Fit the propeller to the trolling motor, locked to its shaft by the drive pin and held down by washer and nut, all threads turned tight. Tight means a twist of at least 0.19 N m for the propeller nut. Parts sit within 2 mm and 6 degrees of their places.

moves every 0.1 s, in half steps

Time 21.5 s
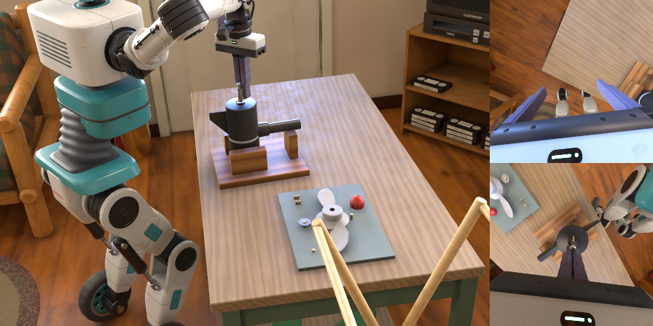C531 R485675628500600500418500557003e460594559 L457661722500600500568500426128e390604755

hold
R500500500500500500513
hold
hold
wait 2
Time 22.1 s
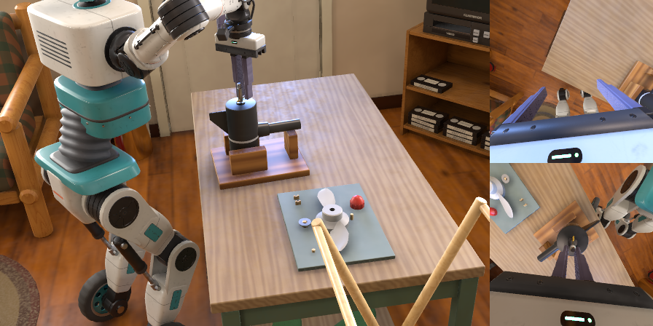C531 R485675628500600500418500557016e460594559 L457661722500600500568500426128e390604755

hold
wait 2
R504480507e497488506
R509456511
R516434507
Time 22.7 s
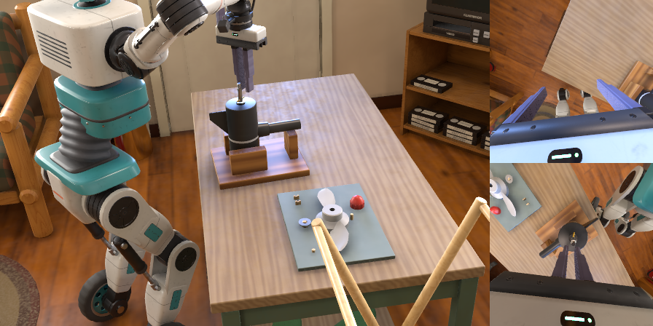C531 R487669630500600500418500557016e460592560 L457661722500600500568500426128e390604755

R522422494500498500510
R528436460500490500500
R533462425501482502517e475536457
R538492406501478502500e472546452
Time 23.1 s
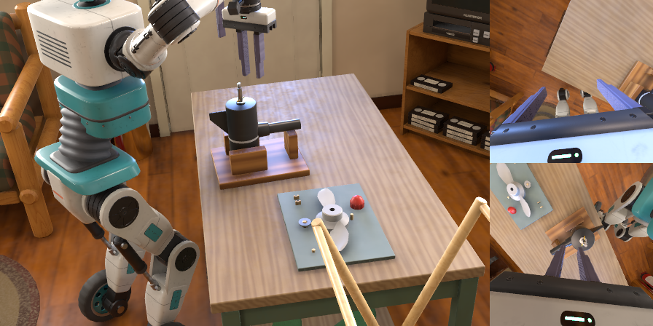C531 R493657619500600501413499549033e456595556 L457661722500600500568500426128e390604755

R539514405498478501507
R543536412497478499500
R546550420497480499504
R545560423497480499500
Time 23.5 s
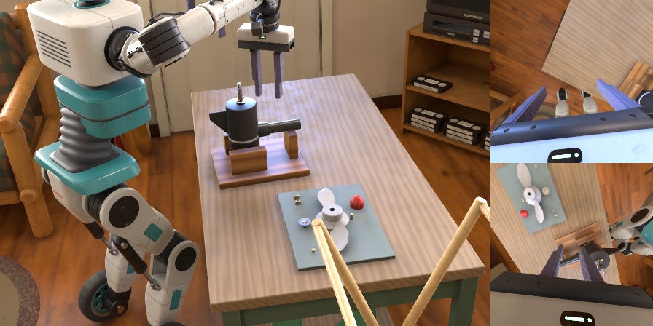C531 R503665601499600501406499535041e450604548 L457661722500600500568500426128e390604755

R546562424497480499504
R546562424499480498500
R546564424499480498505
R546564424496480498500
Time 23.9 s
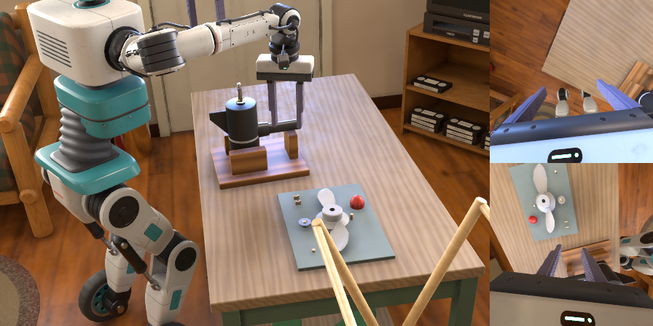C531 R513678584499600501402499521050e449608545 L457661722500600500568500426128e390604755

R545562427496480498504
R545562427499480498500
R546564424499480498505
R546562424499480498500
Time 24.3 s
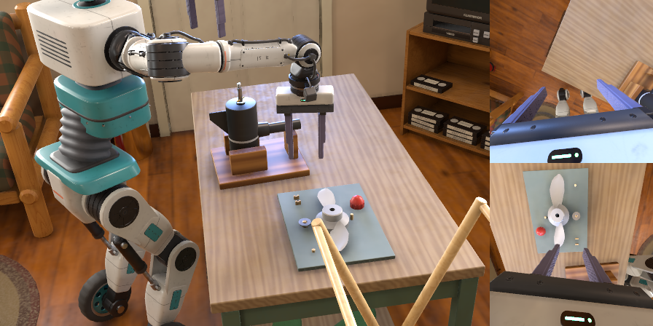C531 R523692568499600501400499506059e452612545 L457661722500600500568500426128e390604755

R545560427499480498504
R544558433499482498500
R540552437497484499500
R532542449497486499500
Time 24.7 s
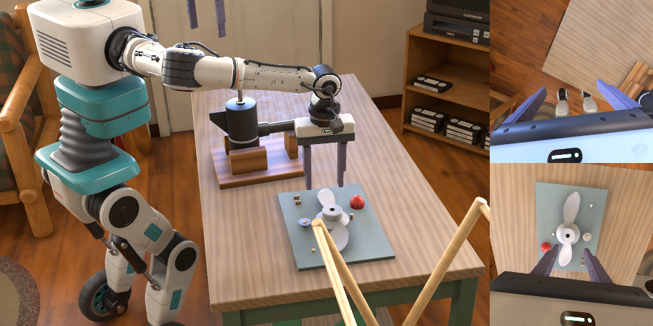C531 R532703554499600501400499493063e458618546 L457661722500600500568500426128e390604755

R523534461499488498500
R515522475499492498500
R510512485499496498503
R506506494
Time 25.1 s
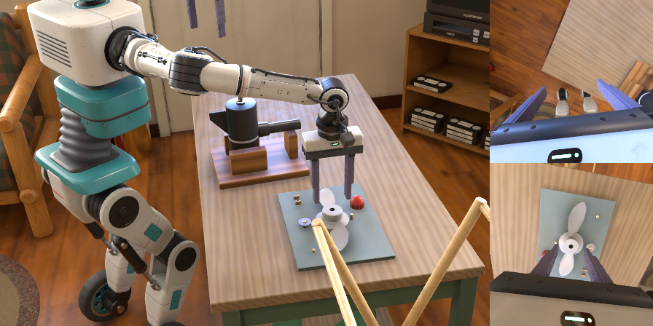C531 R535708549500600501401500487063e462621547 L457661722500600500568500426128e390604755

hold
hold
hold
hold
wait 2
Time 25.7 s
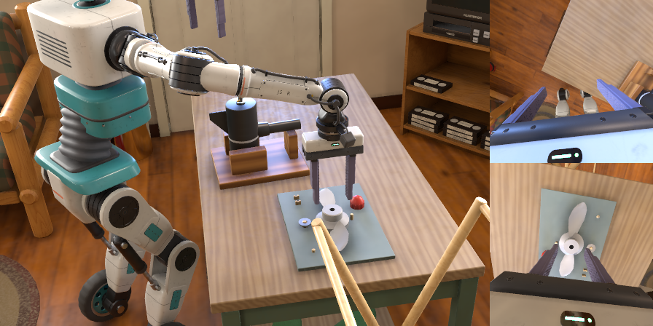C531 R535708549500600500401500488066e462621547 L457661722500600500568500426128e390604755

R500516500
R499534503
R499540503
R501536502
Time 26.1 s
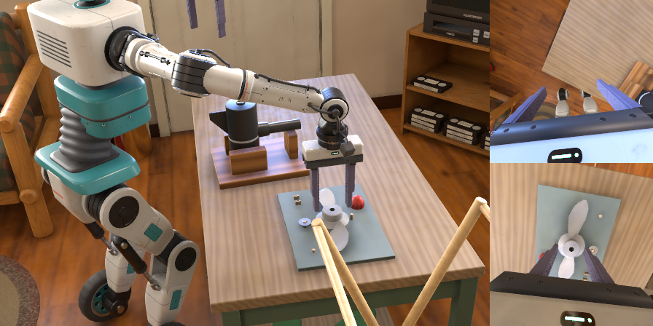C531 R535715549500600500401500488066e463623548 L457661722500600500568500426128e390604755

R500530500
R498524501
R500512500
hold
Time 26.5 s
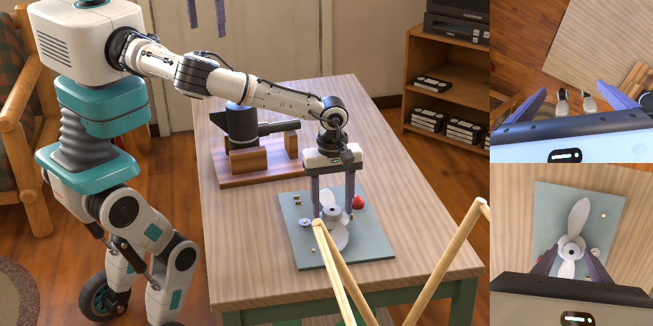C531 R535719549500600500401500488066e465624549 L457661722500600500568500426128e390604755

hold
R500500500500500500477
hold
hold
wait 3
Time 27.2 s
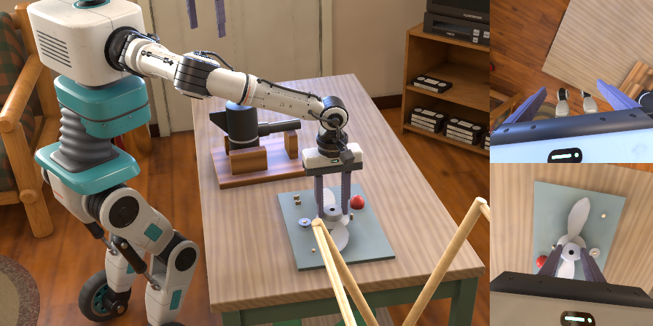C531 R535719549500600500401500488047e465624549 L457661722500600500568500426128e390604755

hold
R500500500500500500494
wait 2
R499478503
R493458509500502500500
R480442526500508500500
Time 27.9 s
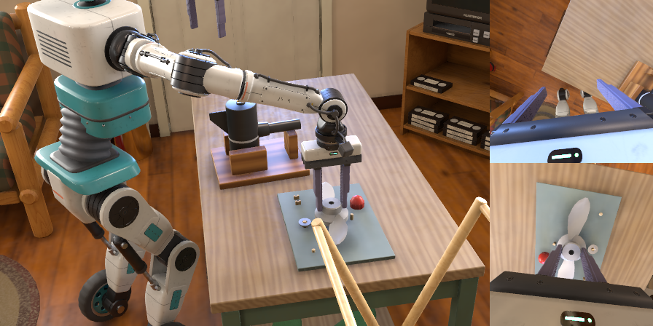C531 R534713551500600500401500489047e463622548 L457661722500600500568500426128e390604755

R467436547500514500500
R460432558500518500500
R458432562501518502500
R456432563501518502500
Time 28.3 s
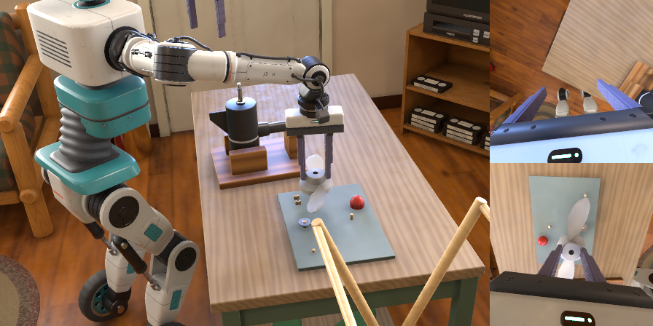C531 R525698563500600500400500502047e455615545 L457661722500600500568500426128e390604755

R456432563501518502500
R456430563501518502500
R457430565503518501500
R457432565503518501500
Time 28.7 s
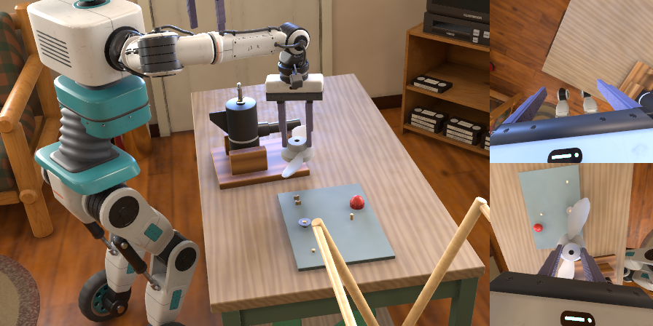C531 R515683577501600500401501516047e448609545 L457661722500600500568500426128e390604755

R456432563501518502500
R456432563501518502500
R457432565501518502500
R458430562501518502500
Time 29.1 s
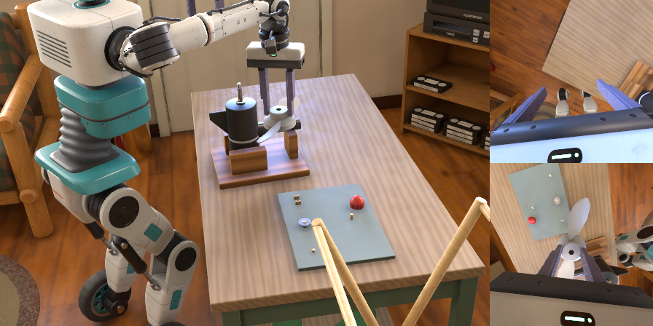C531 R506668591500600499404501529047e446605546 L457661722500600500568500426128e390604755

R458430562503518501500
R457432565503518501500e502474515
R457434565501518502500e505466520
R454440568501518502500e507462524
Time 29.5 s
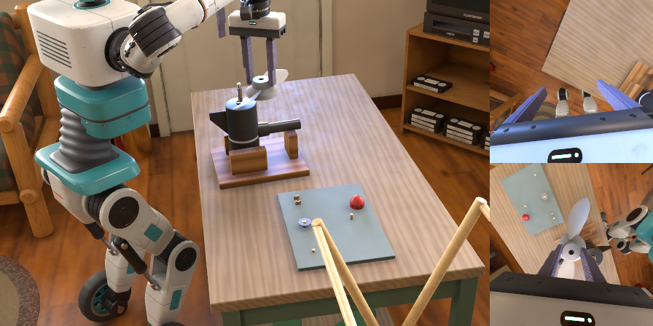C531 R496653604500600499409501542047e446599549 L457661722500600500568500426128e390604755

R450450573503518501500e505458527
R448470577503518501500
R451488575503516501500
R461510560503514501500
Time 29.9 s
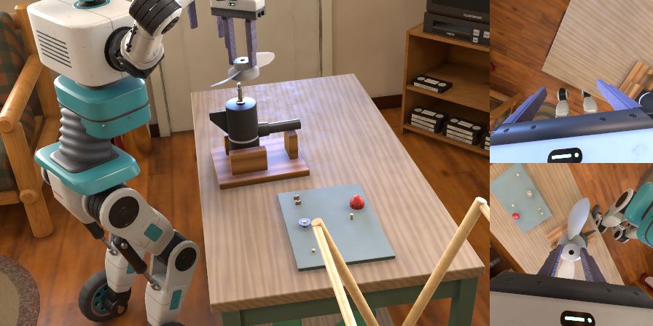C531 R485648620501600499415501553047e447589555 L457661722500600500568500426128e390604755

R473524541503510501500e513494511
R485528522504506502500e522512501
R494524510e522520494
R499514503e513514495
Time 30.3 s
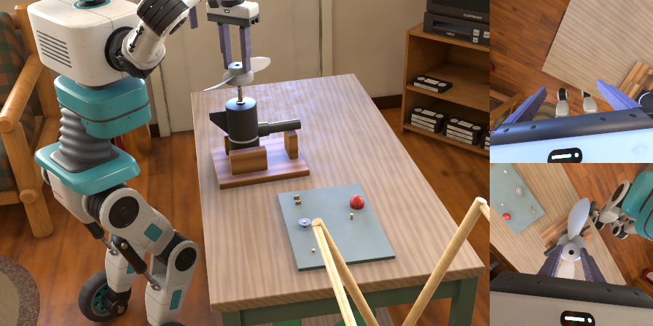C531 R482654624500600500418500557047e451590556 L457661722500600500568500426128e390604755

Re504504500
hold
R501498502
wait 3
R499504498
